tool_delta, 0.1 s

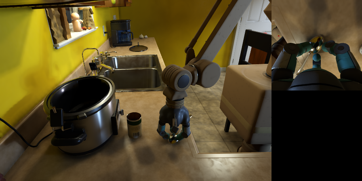R 117 422 507, 0 100 0, -76 0 65, 29, tips 0 -25 119, 21 12 118, -21 12 118. Camera 446, -2 43 90, 100 5 0

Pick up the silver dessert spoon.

R506494502500501520485t500502499i499500500m503499499
